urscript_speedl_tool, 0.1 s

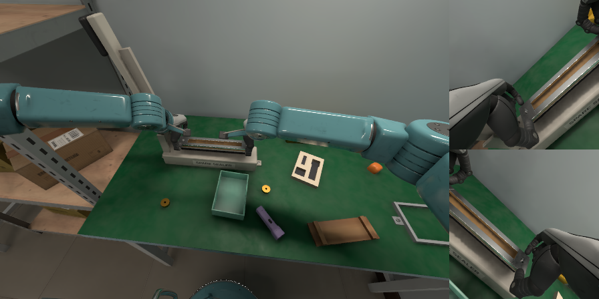R 77 423 388, 0 100 0, 10 0 99, 22, tips 16 21 107, 17 71 108, 6 45 63. L -146 424 412, 0 100 0, -11 0 -99, 22, tips 17 -21 107, 17 -71 109, 6 -45 63. Base. Camera 513, 0 75 66, 100 0 0

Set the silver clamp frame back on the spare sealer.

speedl(in_tool([0.001, 0.009, 0.003, 0.00, 0.00, 0.00]), a=5) # right
rq_move(237) # right
set_thumb([0.000, 0.000, 0.000]) # right
set_index([0.000, 0.000, 0.000]) # right
set_middle([0.000, 0.000, 0.000]) # right
speedl(in_tool([-0.001, -0.006, 0.007, 0.00, 0.00, 0.00]), a=5) # left
rq_move(238) # left
set_thumb([0.000, 0.000, 0.000]) # left
set_index([0.000, 0.000, 0.000]) # left
set_middle([0.000, 0.000, 0.000]) # left
set_base([0.000, 0.000, 0.00])
